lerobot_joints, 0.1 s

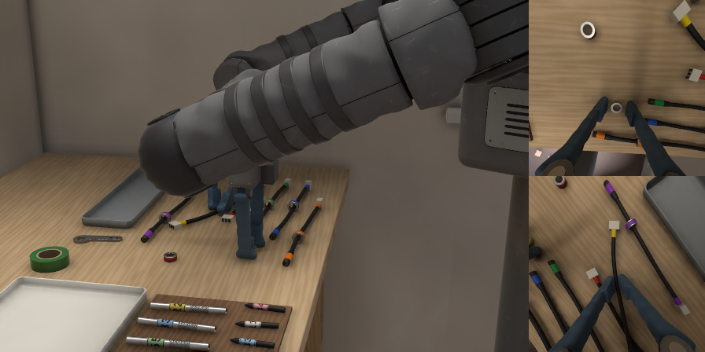R joints 83 16 -110 58 -90 68 -70, 646 -61 795, 1 26 -97, 100 -2 0, 7. L joints 62 24 -81 97 100 -110 126, 484 54 795, 0 0 -100, 34 -94 0, 34. Camera -199 946 1295, 56 -76 -32, -81 -59 -1
{"right_j1.pos": 82.7, "right_j2.pos": 15.6, "right_j3.pos": -110.1, "right_j4.pos": 58.1, "right_j5.pos": -90.1, "right_j6.pos": 67.7, "right_j7.pos": -70.5, "right_grip.pos": 5, "left_j1.pos": 61.7, "left_j2.pos": 23.6, "left_j3.pos": -80.6, "left_j4.pos": 96.6, "left_j5.pos": 99.7, "left_j6.pos": -110.0, "left_j7.pos": 126.4, "left_grip.pos": 28}

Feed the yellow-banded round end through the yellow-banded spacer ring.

{"right_j1.pos": 82.4, "right_j2.pos": 15.4, "right_j3.pos": -110.1, "right_j4.pos": 57.7, "right_j5.pos": -90.0, "right_j6.pos": 67.6, "right_j7.pos": -70.6, "right_grip.pos": 6, "left_j1.pos": 61.3, "left_j2.pos": 23.5, "left_j3.pos": -80.6, "left_j4.pos": 96.3, "left_j5.pos": 99.2, "left_j6.pos": -109.7, "left_j7.pos": 125.9, "left_grip.pos": 20}
